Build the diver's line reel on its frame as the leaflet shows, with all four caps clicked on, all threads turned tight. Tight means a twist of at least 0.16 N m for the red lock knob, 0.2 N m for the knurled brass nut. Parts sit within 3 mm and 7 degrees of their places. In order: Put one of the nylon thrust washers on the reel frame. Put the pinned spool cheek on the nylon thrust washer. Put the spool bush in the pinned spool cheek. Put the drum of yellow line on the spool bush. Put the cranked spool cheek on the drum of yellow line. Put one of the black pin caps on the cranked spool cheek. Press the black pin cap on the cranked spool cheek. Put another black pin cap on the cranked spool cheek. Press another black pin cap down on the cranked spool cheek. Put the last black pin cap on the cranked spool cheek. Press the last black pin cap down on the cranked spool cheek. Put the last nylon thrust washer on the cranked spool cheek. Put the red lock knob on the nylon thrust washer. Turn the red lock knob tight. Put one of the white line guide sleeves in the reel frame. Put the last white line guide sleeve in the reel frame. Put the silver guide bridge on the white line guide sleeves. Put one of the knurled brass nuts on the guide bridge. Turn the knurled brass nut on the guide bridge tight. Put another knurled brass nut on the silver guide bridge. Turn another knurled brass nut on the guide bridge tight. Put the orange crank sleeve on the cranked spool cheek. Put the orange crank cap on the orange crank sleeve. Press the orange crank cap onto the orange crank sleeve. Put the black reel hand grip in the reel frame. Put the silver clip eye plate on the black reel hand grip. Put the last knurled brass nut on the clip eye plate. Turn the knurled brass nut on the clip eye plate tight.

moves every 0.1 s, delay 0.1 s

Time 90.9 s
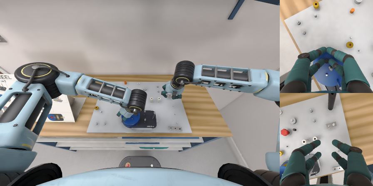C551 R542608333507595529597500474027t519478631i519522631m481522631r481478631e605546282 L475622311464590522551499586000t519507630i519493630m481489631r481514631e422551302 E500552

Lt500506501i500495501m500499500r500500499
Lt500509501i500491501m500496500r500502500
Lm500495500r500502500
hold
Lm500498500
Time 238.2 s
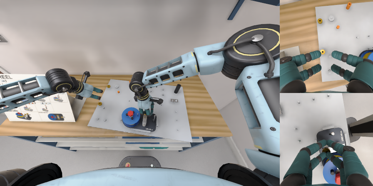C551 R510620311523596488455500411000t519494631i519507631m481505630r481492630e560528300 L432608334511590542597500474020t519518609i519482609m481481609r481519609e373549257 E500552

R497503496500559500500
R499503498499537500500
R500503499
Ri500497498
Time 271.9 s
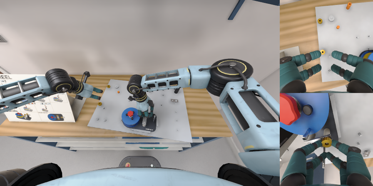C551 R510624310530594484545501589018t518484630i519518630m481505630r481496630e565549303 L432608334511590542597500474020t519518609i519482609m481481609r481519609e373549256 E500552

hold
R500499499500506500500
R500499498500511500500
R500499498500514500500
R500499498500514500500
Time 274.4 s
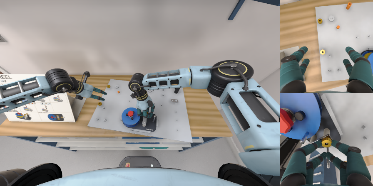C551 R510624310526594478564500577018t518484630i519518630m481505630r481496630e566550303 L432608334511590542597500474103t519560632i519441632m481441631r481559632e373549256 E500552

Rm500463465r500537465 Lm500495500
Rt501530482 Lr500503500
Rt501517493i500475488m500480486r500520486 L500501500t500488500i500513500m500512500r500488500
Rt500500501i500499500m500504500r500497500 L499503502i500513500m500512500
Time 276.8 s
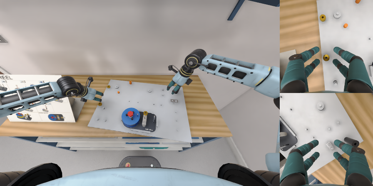C551 R552609348485598513570502571037t519473631i519527631m481527631r481473631e607547282 L429623340511590541597500474034t519525631i519475631m481475631r481525631e375552261 E500551

R524500519507501505500 L499508500
R511500509 L499508499
L500509499
L500509499
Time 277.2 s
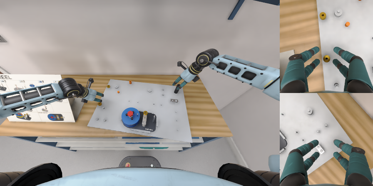C551 R560609355479596520571501570037t519473631i519527631m481527631r481473631e610548278 L428625340511590542597500474034t519525631i519475631m481475631r481525631e375553261 E500552

R500499499 L500509499
L500508499
L500506499
hold
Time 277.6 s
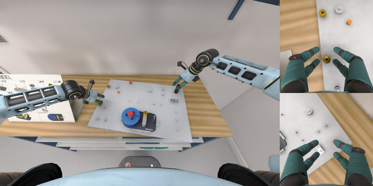C551 R560609355479596520571500570037t519473631i519527631m481527631r481473631e610548277 L428629340511590542597500474034t519525631i519475631m481475631r481525631e375554262 E500552

hold
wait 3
R499500499
hold
hold
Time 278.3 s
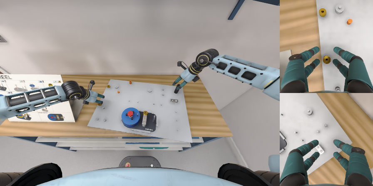C551 R560609355479596520571500570037t519473631i519527631m481527631r481473631e610548278 L428629340511590542597500474034t519525631i519475631m481475631r481525631e375554262 E500552

hold
L501507499
L502514499499501501500
L502517498
L501515499
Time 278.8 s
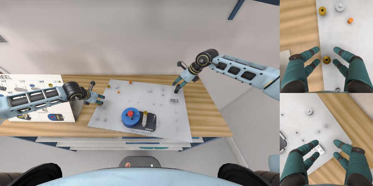C551 R560609355479596521571500570037t519473631i519527631m481527631r481473631e610548278 L428632340511590541597500474034t519525631i519475631m481475631r481525631e376554263 E500552

L500509498
L500504499
hold
Lt500495500i500505500m500504500r500495500
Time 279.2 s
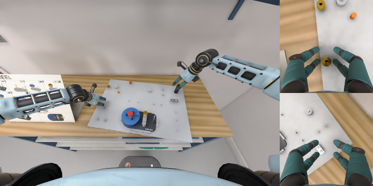C551 R560609355479596520571500570037t519473631i519527631m481527631r481473631e610548278 L429636340511591541596500473034t519525631i519475631m481475631r481525631e376555264 E500552

hold
Lt500495500i500505500m500504500r500495500
Lt500495500i500505500m500504500r500495500
Lt500495500i500505500m500504500r500495500
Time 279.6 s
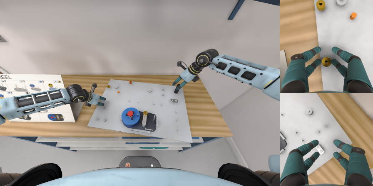C551 R560609355479596520571500570037t519473631i519527631m481527631r481473631e610548278 L429636340511591541596500473025t519521631i519479631m481478631r481521631e376555264 E500552

Lt500495500i500505500m500504500r500495500
Lt500495500i500505500m500499500r500500499
Lt500495500i500505500r500500499
Lt500495500i500505500
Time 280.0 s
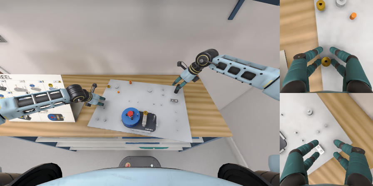C551 R560609355479596521571500570037t519473631i519527631m481527631r481473631e610548278 L429636340511591541596500473014t519515631i519485631m481480631r481519632e376555264 E500552

Lt500495500i500505500
Lt500495500i500505500r500501500
Lt500495500i500505500
Lt500495500i500505500
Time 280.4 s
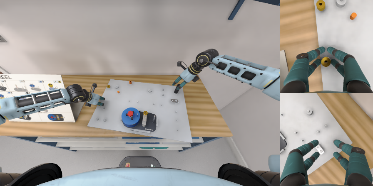C551 R560609355479596520571500570037t519473631i519527631m481527631r481473631e610548278 L429636340511591541596500473001t519508631i519491631m481478631r481520631e376555264 E500552

Lt500498499i500503498m500503499r500497499
Lt500495497i500508496m500509498r500491498
Lt500498499i500504499m500504500r500496500
Li500503499m500501500r500499500
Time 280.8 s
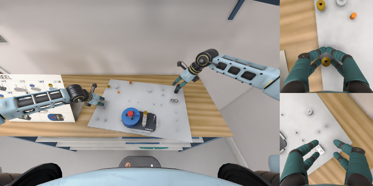C551 R560609355479596520571500570037t519473631i519527631m481527631r481473631e610548278 L429636340511591541596500473000t519506631i519493631m481480631r481519631e376555264 E500552

Lt500497499i500505498m500503499r500497499
hold
hold
hold
hold
hold
hold
Lt500497499i500504498
hold
hold
Lt500498499
hold
hold
hold
hold
Li500504498
hold
hold
hold
hold
hold
hold
hold
hold
Lt500498499i500503498
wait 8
L500498499
L500493499
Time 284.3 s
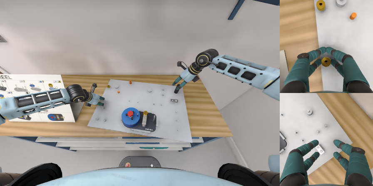C551 R560609355479596520571500570037t519473631i519527631m481527631r481473631e610548278 L429636340511591541596500473000t519505631i519492630m481480631r481519631e376555264 E500552

L500486499
L500480499
L500479499
L500485499
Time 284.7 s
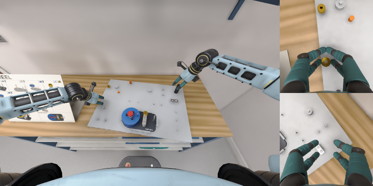C551 R560609355479596520571500570037t519473631i519527631m481527631r481473631e610548278 L429631340511591541596500473000t519505631i519492630m481480631r481519631e376554263 E500552

hold
hold
hold
hold
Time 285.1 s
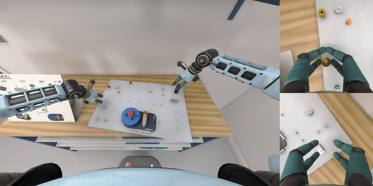C551 R560609355479596520571500570037t519473631i519527631m481527631r481473631e610548278 L429628340511591541596500473000t519505631i519492630m481480631r481519631e375554262 E500552

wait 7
Lt500499499
hold
hold
hold
hold
L505489496500502500500
L513478492500504500500
L532472484500511500500i500504499e500491503
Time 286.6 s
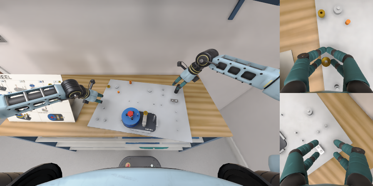C551 R560609355479596520571500570037t519473631i519527631m481527631r481473631e610548278 L430627339512591540596500472000t519506630i519493630m481480631r481519631e375554262 E500552

L550473476500518500500t500498499e504492510
L566478469500524500500e507493518
L573482465500527500500e513494525
L576485463500529499500e519493533
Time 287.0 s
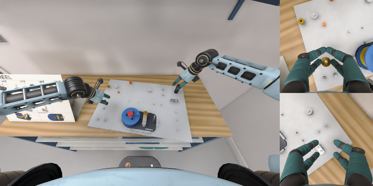C551 R560609355479596520571500570037t519473631i519527631m481527631r481473631e610548278 L451617330521591537585501448000t519506630i519493630m481480631r481519631e378551267 E500552

L576486462500529499500
L576486461500529499500
L577486461500529499500
L577487460499529499500
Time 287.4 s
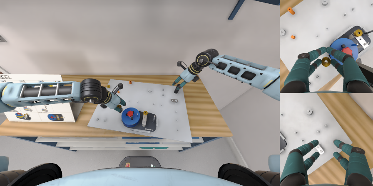C551 R560609355479596520571500570037t519473631i519527631m481527631r481473631e610548278 L475612318531590529566501425000t519506630i519493630m481480631r481519631e384549277 E500552

L576490461499529499500e553493545
L569501464500526499500
L560514468500523499500
L539524478500515499500
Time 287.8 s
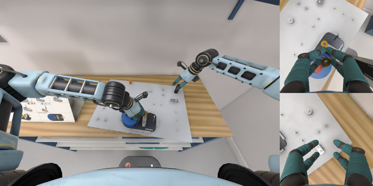C551 R560609355479596520571500570037t519473631i519527631m481527631r481473631e610548278 L503612303539591515534501406000t519506630i519493630m481480631r481519631e406547296 E500552

L520527488500508499500
L505519495
hold
L499502499
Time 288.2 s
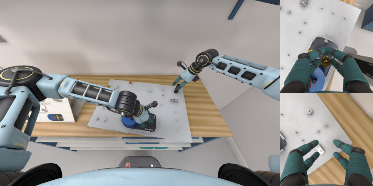C551 R560609355479596520571500570037t519473631i519527631m481527631r481473631e610548277 L508619300541591512528501404000t519506630i519493630m481480631r481519631e411552298 E500552

hold
hold
hold
hold
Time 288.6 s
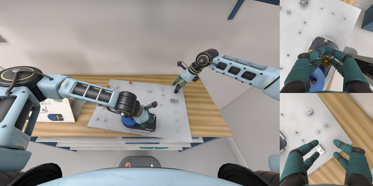C551 R560609355479596520571500570037t519473631i519527631m481527631r481473631e610548278 L508619300541590512528501404000t519506630i519493630m481480631r481519631e411552298 E500552

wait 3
L499500498500500499500
L498501498499501499500
L498503498
L498504499
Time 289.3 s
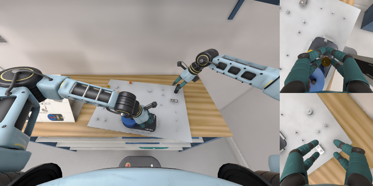C551 R560609355479596520571500570037t519473631i519527631m481527631r481473631e610548278 L508620300542590511527500404000t519506630i519493630m481480631r481519631e410552298 E500552

L499505499i500503499
L499505499
hold
hold
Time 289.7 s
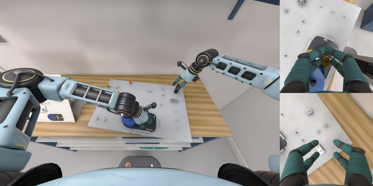C551 R560609355479596520571500570037t519473631i519527631m481527631r481473631e610548278 L508621300542590511527499404000t519506630i519493631m481480631r481519631e411553298 E500552

hold
hold
hold
hold
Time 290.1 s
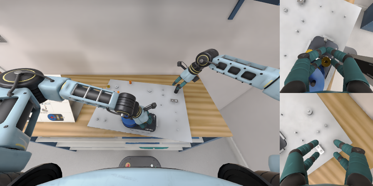C551 R560609355479596520571500570037t519473631i519527631m481527631r481473631e610548278 L508622300542590511527499404000t519506630i519493631m481480631r481519631e411553298 E500552

hold
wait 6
L499500499
L499500499501504500500
L498500497500524500500
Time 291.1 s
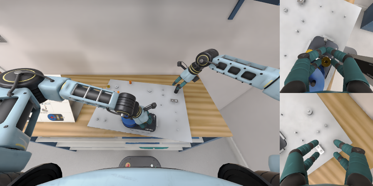C551 R560609355479596520571500570037t519473631i519527631m481527631r481473631e610548278 L508622300542590511527500404000t519506630i519493631m481480631r481519631e410553298 E500552

L498500495500547500500
L498500494500563499500
L498499494500569499500
L497499494499570499500
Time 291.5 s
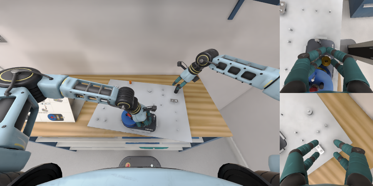C551 R560609355479596521571500570037t519473631i519527631m481527631r481473631e610548278 L507622299541590488472500404000t519506630i519493631m481481630r481519631e411553299 E500552

L497498494499567499500
L498498494498547499500
L499499495499524499500
hold
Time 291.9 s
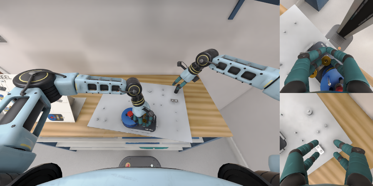C551 R560609355479596520571500570037t519473631i519527631m481527631r481473631e610548277 L506622297525590464418500443000t519506630i519493631m481481630r481519631e418556300 E500552

hold
hold
hold
hold
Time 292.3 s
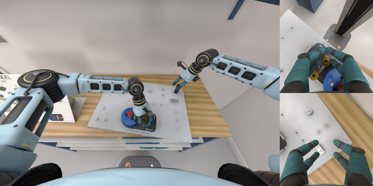C551 R560609355479596520571500570037t519473631i519527631m481527631r481473631e610548277 L506622296523590463415501448000t519506630i519493631m481480630r481519631e419557301 E500552

hold
Lt500501500i500500499m500502499r500498499
Lt500510501i500492500m500499500r500501500
Lt500517501i500484501m500497501r500504501
Lt500517501i500483501m500497501r500505501
Li500488500m500497500r500504500
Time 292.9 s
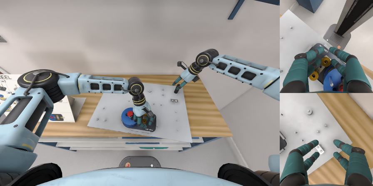C551 R560609355479596521571500570037t519473631i519527631m481527631r481473631e610548277 L506622296523590463415501448024t519521631i519481631m481478631r481522631e419557301 E500552

Lt500504500m500498500
Li500498500
L499499500t500499500i500501500
L499492499500499500500i500501500
L500483499500495500500t500497500i500502500m500502500r500498500
